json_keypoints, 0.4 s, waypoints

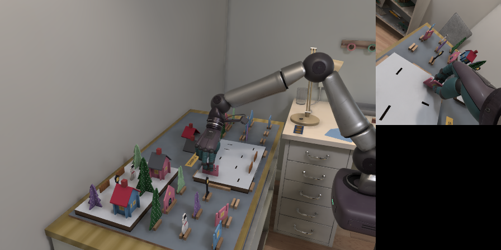R 578 142 62, 2 6 -100, 4 100 6, 3, tips 15 36 124, 24 54 125, 5 54 125, -10 43 56, -22 42 51. Base. Camera 282 1044 631, 36 -85 -39, -92 -39 0
{"arm": {"points": [575.5, 134.8, 181.5, 577.4, 130.8, 61.0, 578.3, 153.3, 62.4], "thumb": [14.9, 36.1, 124.1], "index": [23.6, 53.6, 125.0], "middle": [5.5, 53.8, 124.6], "ring": [-9.8, 42.9, 56.2], "little": [-21.7, 41.6, 50.7]}, "base": [0.0, 0.0, 0.000]}

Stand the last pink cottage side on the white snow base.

{"arm": {"points": [571.6, 140.9, 240.9, 569.3, 122.5, 119.7, 580.4, 172.1, 122.6], "thumb": [14.9, 24.3, 124.1], "index": [23.8, 69.2, 125.0], "middle": [5.5, 69.8, 124.6], "ring": [-9.8, 41.6, 60.6], "little": [-21.9, 40.7, 56.4]}}
